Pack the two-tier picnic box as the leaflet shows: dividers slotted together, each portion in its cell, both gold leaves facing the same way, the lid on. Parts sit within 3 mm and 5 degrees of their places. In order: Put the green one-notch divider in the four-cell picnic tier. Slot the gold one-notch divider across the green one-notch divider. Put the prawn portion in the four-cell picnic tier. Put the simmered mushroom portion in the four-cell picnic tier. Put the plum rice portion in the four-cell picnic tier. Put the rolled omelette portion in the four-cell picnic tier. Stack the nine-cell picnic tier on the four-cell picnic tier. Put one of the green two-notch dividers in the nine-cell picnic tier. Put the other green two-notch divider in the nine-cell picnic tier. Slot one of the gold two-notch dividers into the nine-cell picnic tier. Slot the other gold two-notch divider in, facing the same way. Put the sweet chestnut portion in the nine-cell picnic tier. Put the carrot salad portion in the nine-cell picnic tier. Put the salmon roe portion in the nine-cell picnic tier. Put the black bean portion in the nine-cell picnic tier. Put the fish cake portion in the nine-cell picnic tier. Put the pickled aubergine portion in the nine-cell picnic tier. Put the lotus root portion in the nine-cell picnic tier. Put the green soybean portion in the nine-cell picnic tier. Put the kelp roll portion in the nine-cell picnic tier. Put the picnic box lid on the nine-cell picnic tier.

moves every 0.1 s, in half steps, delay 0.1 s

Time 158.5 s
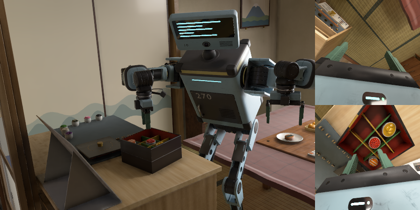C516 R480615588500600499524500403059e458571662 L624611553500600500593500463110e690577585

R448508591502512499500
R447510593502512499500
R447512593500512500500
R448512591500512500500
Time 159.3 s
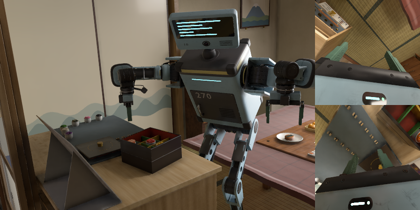C516 R457619628500600500508500400059e441574704 L624612553500600500593500463110e690577585

R446506591502512501500
R448510591502512501500
R448510589500512500500
R448510589500512500500
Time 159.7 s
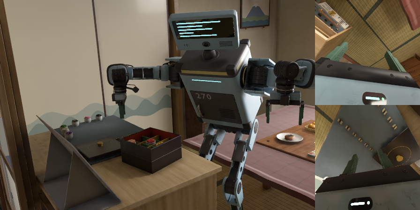C516 R446621645500600500499500400059e441576720 L624611553500600500593500463110e690577585

R448508591500512500500
R448508591502512501500
R448510589502510501500
R448510591500510500500
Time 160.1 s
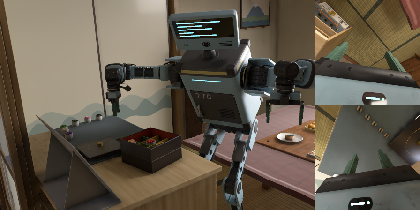C516 R434623668500600500490500401059e447578744 L624611553500600500593500463110e690577585

R448508591500512500500
R448508591502512501500
R446510591502512501500
R446510591500512500500
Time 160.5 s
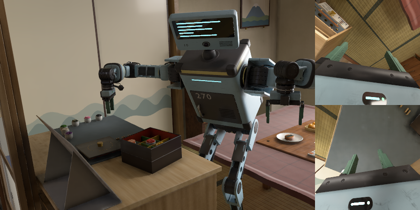C516 R422625688500600500481500402059e454577758 L624611553500600500593500463110e690577585

R448510589500512500500e531504546
R448508589500512500500e527508539
R448508589500512500500e523506531
R448508591500512500500e522502527
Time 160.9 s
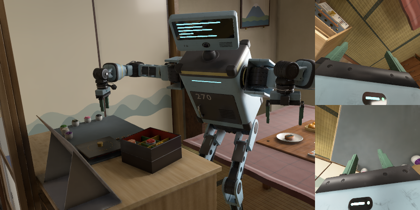C516 R412627705500600500473500404059e459578765 L624611553500600500593500463110e690578585

R448510591502510501500
R446510591502510501500
R450508582499512502500
R459508572499510502500
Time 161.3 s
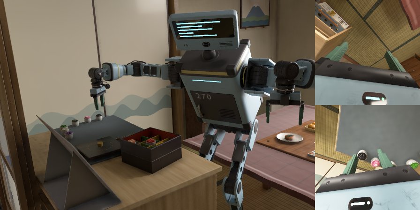C516 R399629727500600500464500407059e464578770 L624611553500600500593500463110e690577585

R472506550502506501500
R481502530502504501500
R490500514
hold
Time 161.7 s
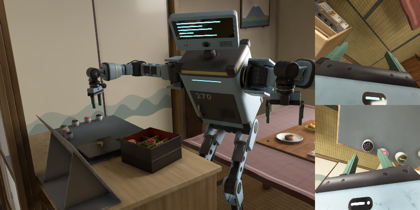C516 R395630735500600500461500408059e464578770 L624611553500600500593500463110e690577585

hold
hold
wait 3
R501512498
R499524498
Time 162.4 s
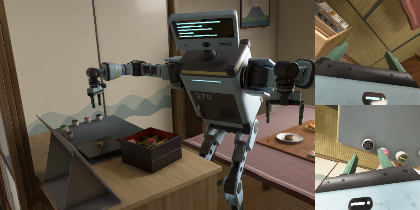C516 R395630735500600500461500408059e464578770 L624611553500600500593500463110e690577585

R499540496
R497552495e495508496
R499554496
R501546498
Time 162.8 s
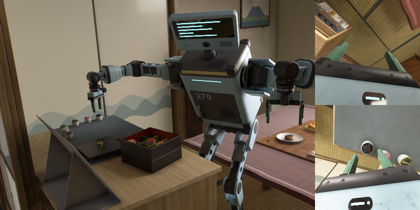C516 R394639734500600500461500408059e463579769 L624611553500600500593500463110e690577585

R500532500
R500520500
R500510500
hold
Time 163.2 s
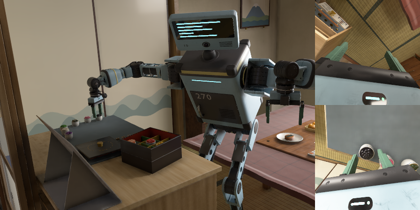C516 R394646734500600500461500408059e462579769 L624611553500600500593500463110e690577585

hold
R500498500500500500481
hold
hold
